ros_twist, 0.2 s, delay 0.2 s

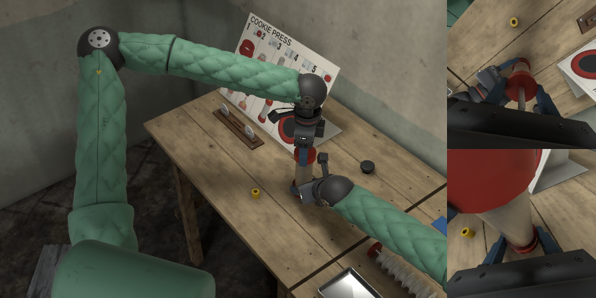R 685 357 27, 15 75 -64, 98 -19 -1, 60. L 686 364 151, 0 0 -100, 75 66 1, 58. Base. Camera 34 -368 1117, 35 63 -69, 84 -54 -7

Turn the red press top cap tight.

right_twist: {linear: {x: 0.000, y: 0.000, z: 0.000}, angular: {x: 0.00, y: 0.00, z: 0.00}}
right_gripper: {position: 0.050}
left_twist: {linear: {x: -0.002, y: 0.000, z: -0.001}, angular: {x: -0.02, y: 0.02, z: -1.98}}
left_gripper: {position: 0.048}
cmd_vel: {linear: {x: 0.000, y: 0.000}, angular: {z: 0.00}}
